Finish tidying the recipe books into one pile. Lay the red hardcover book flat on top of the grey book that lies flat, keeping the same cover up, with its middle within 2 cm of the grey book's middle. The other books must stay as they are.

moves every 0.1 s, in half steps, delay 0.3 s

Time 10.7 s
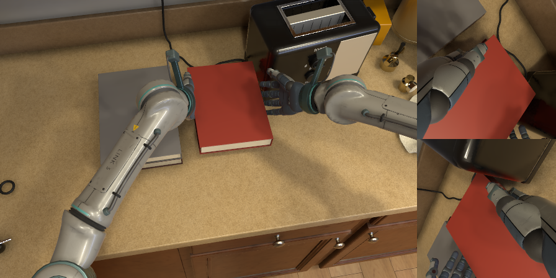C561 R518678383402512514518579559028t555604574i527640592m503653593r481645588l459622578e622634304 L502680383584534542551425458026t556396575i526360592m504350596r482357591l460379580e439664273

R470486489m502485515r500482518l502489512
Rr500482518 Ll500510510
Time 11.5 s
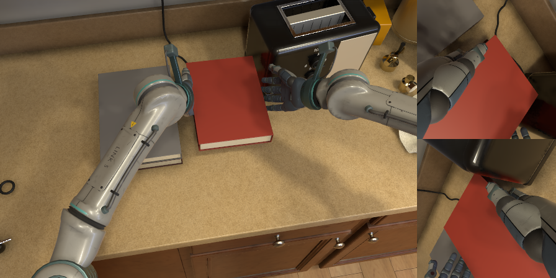C561 R518676383402513514519579558026t555604574i527640592m505649597r483642592l460620582e623634304 L501678383584534542552426458026t556396575i526360592m505350597r483358592l460380581e439664274

R406486485m501487512r498483515 L475492498m500512512l500511511
R386486486m501487512 L455492497m500512512
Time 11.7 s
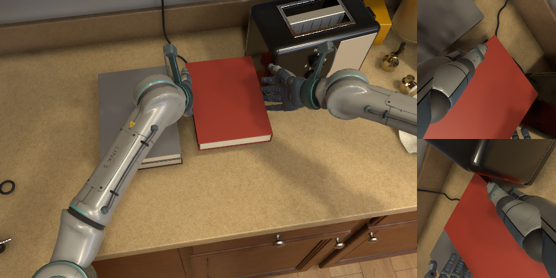C561 R518676383402513514519579559026t555604574i527640592m505649598r483642593l461619583e623634304 L500678383584534542552426458026t556396575i526360592m505350597r483358592l460380581e439664274

R372488487 L439492498
R366488486l501492508 L433492499r501513512
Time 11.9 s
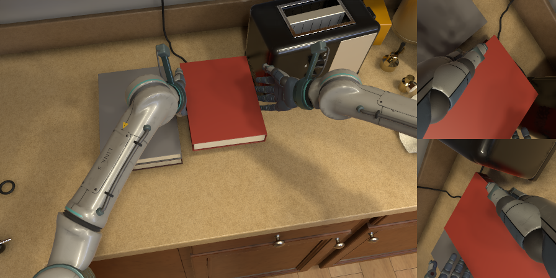C561 R513676383402513514519579559026t555604574i527640592m505649597r483642592l461619582e619634304 L496678383584535542552426458026t556396575i526360592m504350597r482358593l460380582e438664273

R364488484e409540523 L431492499e492520487
R364488484m500488512l500493507 L433490499e495516493
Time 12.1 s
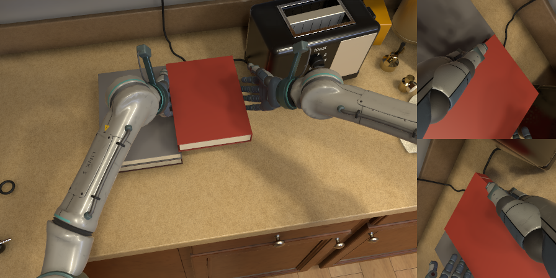C561 R504675383402513514519579559026t555604574i527640592m505649598r483641593l461619582e612633305 L486678383584534542552425458026t556396575i526360592m504350597r482358592l460380581e437666270

R364488486 L433490501r501513513e498512498
R372490485 L439490502r501514513
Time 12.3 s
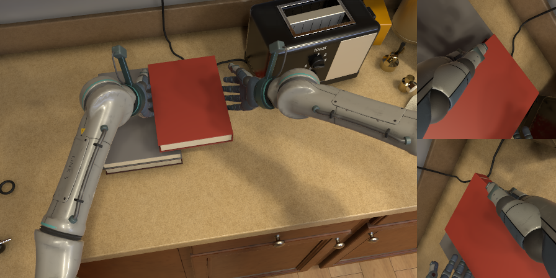C561 R492675383402513514519578559026t555604574i527640592m505649598r483641593l461619582e602634306 L475678383584534542552425458026t556396575i526360592m504350597r482358592l460380582e436667268

R386492484498496523500m501489511l501493507 L454492502l501510510
R406496485 L474494502
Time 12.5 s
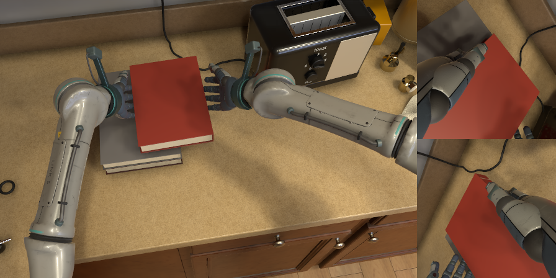C561 R481675383402514514519578559026t555604574i527640592m504649598r483641593l460619582e592638307 L464678382584534542551425458026t556396575i526360592m504350597r482359592l460380582e435668266

R429500485 L497500505504504485500m500513513r501514514l501510509
R447504484 L515504506
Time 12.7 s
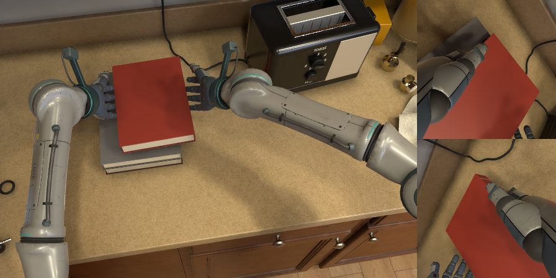C561 R471675383402514514519578559026t555604574i527640592m504649598r482641592l460620582e582643307 L453678382584534542551425458026t556396575i526360592m504350597r482359592l460381582e435669266

R461510484m501490510e488534512 L527506506l501509509
R469512485l501492508e499530516 L535508506
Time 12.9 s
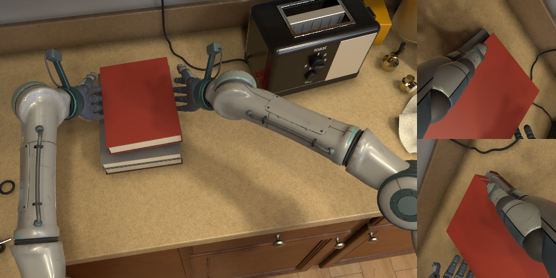C561 R465676383402513514519578559026t555604574i527640592m504649598r482642592l460620581e575648307 L447679382584534542551425458026t556396575i526360592m504350596r482359592l460381582e435669267

R471510484 L539508506r501514513
R471506484l501492509 L537504506l501509509
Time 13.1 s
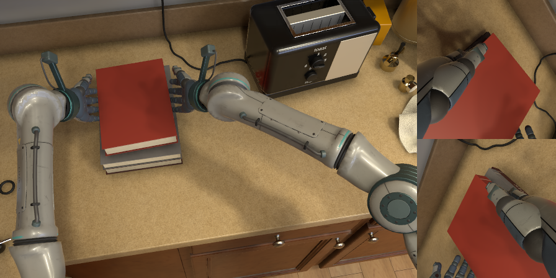C561 R463678383402513514519578559026t555604574i527640592m504649598r482642592l460620581e572650306 L445681382584535542552425458026t556396575i526360592m504350596r482358593l460381582e435669267

R471504484m501491509r499482516 L537500504
R471500484l501492509 L537498504m500514514l501509508
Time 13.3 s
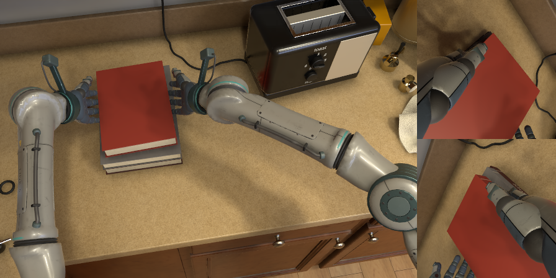C561 R462680383402513514519578559026t555604574i527640592m504649598r482642592l460620581e573652307 L445683382584534543552425458026t556396575i526360592m504350596r482358592l460380582e435670267

Rl501492508
R469496485r498482516l500493507 Lm498514514r500514514l500508508
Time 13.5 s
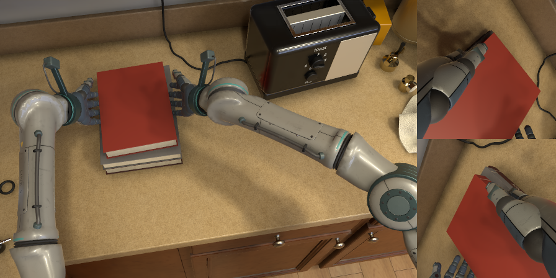C561 R462681383402513514519578560026t555604574i527640592m504649598r482642592l460620581e573652308 L445684382584534543552425458026t556396575i526360592m505350596r483358592l460381582e434670266

Rm500492508 Ll500509509
Rl500493508
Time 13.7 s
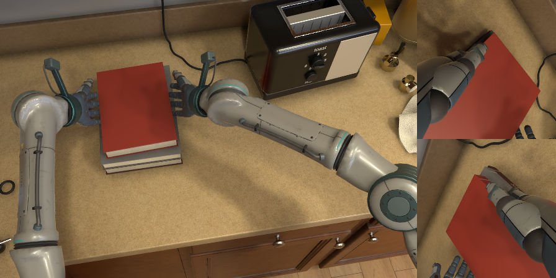C561 R463682383402512514519578560026t555604574i527640592m505648599r483641593l461620582e573652308 L445684382584534543552426458026t556396575i526360592m506350597r483359593l461381582e434670266

R473496486497494519500m500493507 L532496507r499514513l499508508
R484498490496494515500 L521498507502506486500l499507507
R497498496496496513500l500494506 L509498507500506490500m498513513
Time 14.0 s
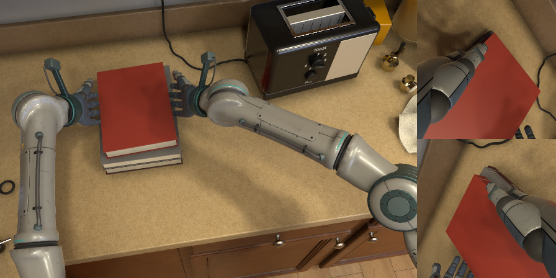C561 R463682383402512514519578560026t555604574i527640592m505648599r483641593l461620581e573652308 L445684382583535543552426458026t556396575i526360592m506350597r483359593l461381582e434671266

R508500501497498509500r498484515 L497500505501504494500m498512511r499512511
R519496503499498506500m500497503r499485513l500496503 L486498502501504496500r500509509l500505504
